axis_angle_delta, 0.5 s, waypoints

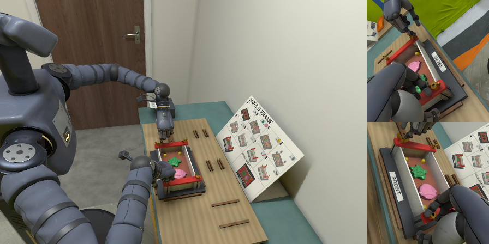R 425 -121 112, 1 0 -100, 74 67 0, 16, tips 14 24 124, 16 67 125, 6 44 74, -10 40 65, -22 39 60. L 471 128 111, -1 0 -100, 5 100 0, 15, tips 15 -24 124, 15 -66 124, 7 -43 74, -10 -40 66, -21 -39 60. Base. Camera 328 -667 847, 23 75 -62, 97 -24 7

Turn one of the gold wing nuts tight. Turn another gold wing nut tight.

right position: 0.2 0.2 -0.1; rotation: -0.04 0.01 1.00 1.1; gripper: 1.9; thumb: 0.0 0.0 0.0; index: -0.1 0.6 0.0; middle: 0.0 0.0 -0.1; ring: 0.0 0.0 0.0; little: 0.0 0.0 -0.1
left position: 0.0 -0.4 0.0; rotation: 0.03 0.03 1.00 0.9; gripper: 1.9; thumb: 0.0 0.0 0.0; index: -0.2 -0.8 0.1; middle: 0.0 0.0 -0.1; ring: 0.0 0.0 -0.1; little: 0.0 0.1 -0.1
base: 0.0 0.0 0.0
